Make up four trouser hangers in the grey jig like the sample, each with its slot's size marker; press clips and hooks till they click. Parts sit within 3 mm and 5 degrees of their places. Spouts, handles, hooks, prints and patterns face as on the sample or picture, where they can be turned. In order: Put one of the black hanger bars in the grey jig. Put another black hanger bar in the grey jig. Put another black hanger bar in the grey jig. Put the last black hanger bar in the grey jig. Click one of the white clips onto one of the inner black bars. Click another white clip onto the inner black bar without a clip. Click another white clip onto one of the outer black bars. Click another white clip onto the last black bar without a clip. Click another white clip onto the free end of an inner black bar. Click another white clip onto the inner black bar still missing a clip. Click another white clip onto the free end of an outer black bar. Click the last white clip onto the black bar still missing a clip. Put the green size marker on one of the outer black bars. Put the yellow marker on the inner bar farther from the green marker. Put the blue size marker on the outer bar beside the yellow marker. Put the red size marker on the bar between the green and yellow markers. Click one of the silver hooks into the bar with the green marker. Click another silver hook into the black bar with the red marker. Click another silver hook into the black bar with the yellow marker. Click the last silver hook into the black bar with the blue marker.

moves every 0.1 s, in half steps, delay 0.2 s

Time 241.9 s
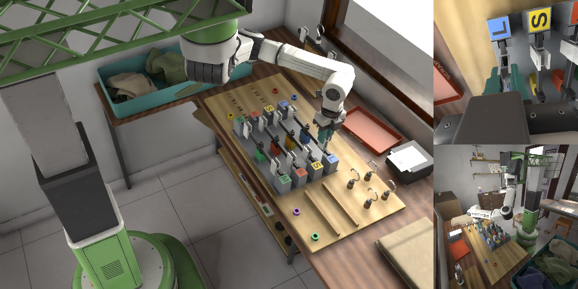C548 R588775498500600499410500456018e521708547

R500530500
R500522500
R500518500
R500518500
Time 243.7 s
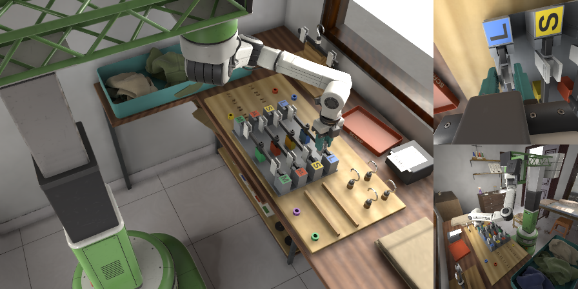C548 R588782498500600499410499456028e521711545

R500438496e508468515
R495432473500498500500
R488448443502496501500
R481482415502494501500
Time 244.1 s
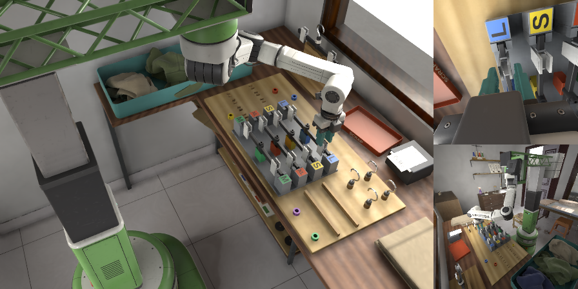C548 R588772496500600499410500456028e522707547

R479512401500492500510
R478528394500492500500
R479530392500492500500
R479530392500494500500
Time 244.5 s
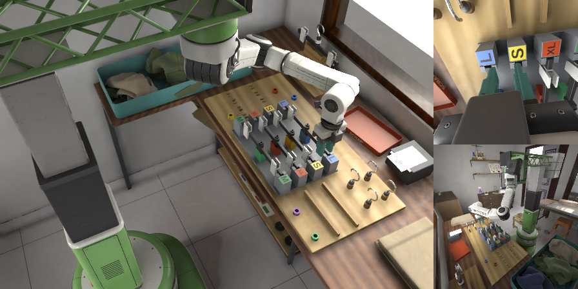C548 R584772477500600499413500451031e530712540

R476530393500494500500
R476530393500492500500e544536432
R476530393500492500500
R478530394500494500500
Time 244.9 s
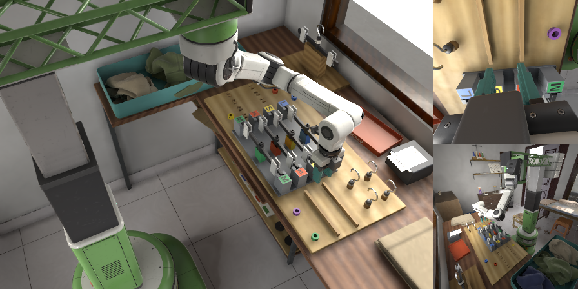C548 R579778454500600499415500447038e539721527

R478528394500494500500
R478528394500492500500
R479528397500492500500
R481526411500494500500
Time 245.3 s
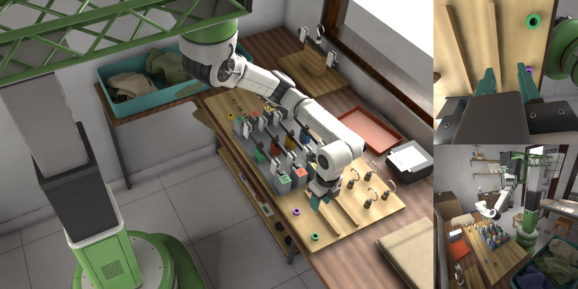C548 R574785432500600500418500443038e546729510

R485518430500496500500
R492510461
hold
hold
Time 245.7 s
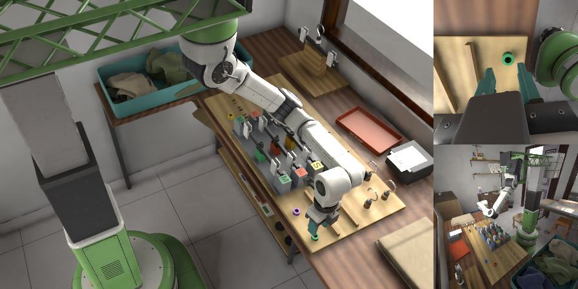C548 R571789417499600500420500440038e549733497

hold
hold
R500522500500500500495
R500544500
R498552499
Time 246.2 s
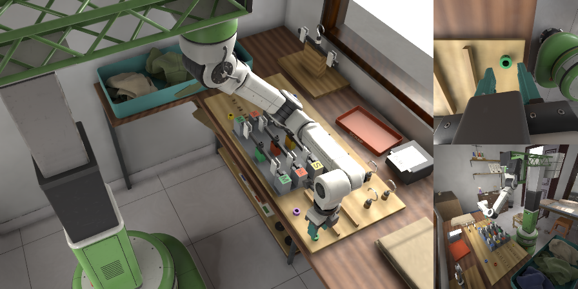C548 R571789417500600500420500440038e548733497

R500542500
R501526498499500497500e497502501
hold
hold
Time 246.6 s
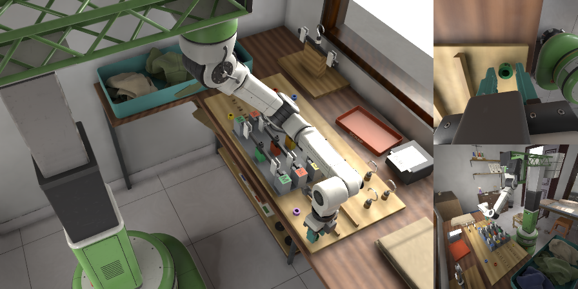C548 R571799417500600500420500440033e546735496

R500498500500500500467
hold
hold
hold
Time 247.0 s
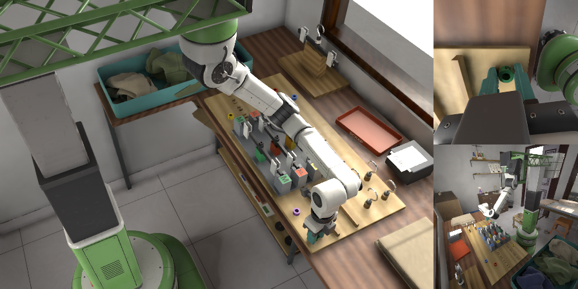C548 R571799417501600500420500440022e546735496

hold
Re480516495
Re463532489
Re454538485
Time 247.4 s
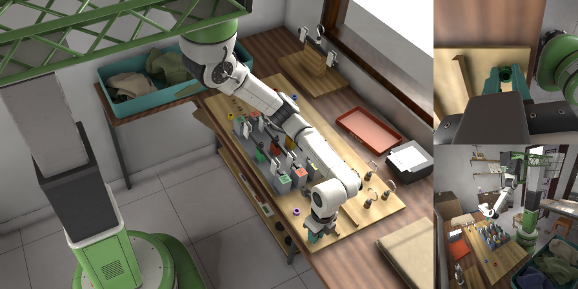C548 R571799417501600500420500440021e545736496

R500500500500500500500e455534483
R499496502e458530482
R497474507500504500500e475516497
R491448518500508500500e497498516
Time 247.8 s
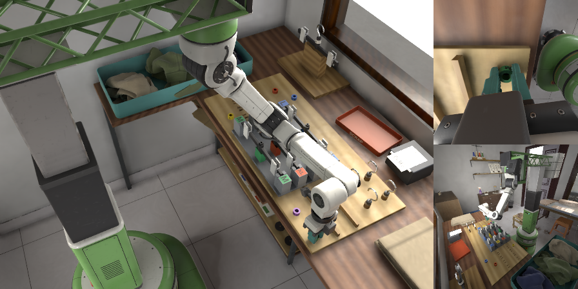C548 R571799417500600500420500440021e536743493

R482442542500520500500
R469452565502530501500
R463462577502536501500
R463466577502538501500
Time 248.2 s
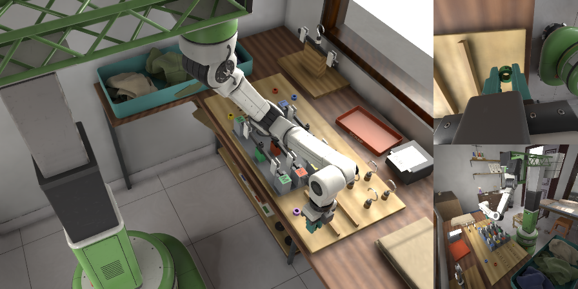C548 R568789425501600500413500451021e534741501

R463468577499538502500
R462468579499538502500
R462468579502538501500
R462466579502538501500
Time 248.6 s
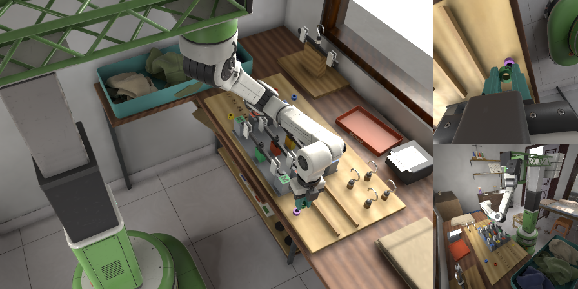C548 R560782441501600499403501476021e530734519

R463466577501538503500
R464468580499538502500
R464472578499538502500
R463476577500538500500
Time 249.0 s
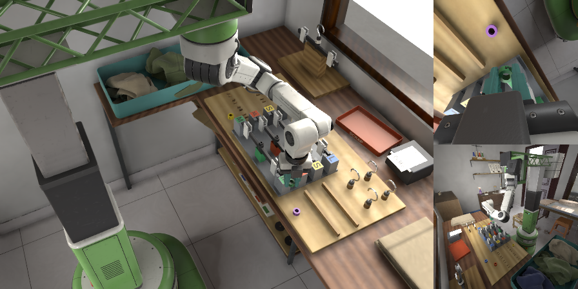C548 R552775458500600500400500504021e525721536

R463486577500538500500
R464494578500538500500e431432560
R464500578502538501500e424436552
R463502577502536501500
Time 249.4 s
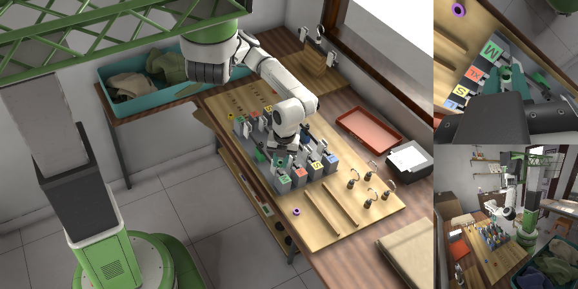C548 R545772474500600499405500531021e513706551

R464502578500536500500
R464502578500538500500
R466500570500534500500
R471500559499528502500
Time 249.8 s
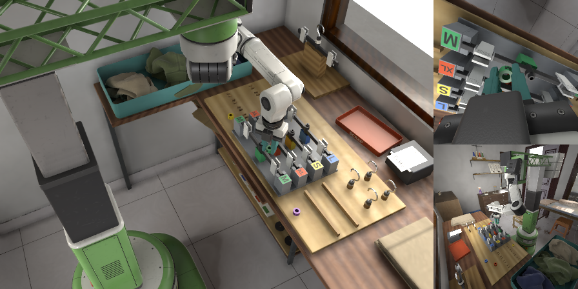C548 R537772491500600500417500555021e498689560

R484500537499518502500
R495500515500508500500
hold
hold
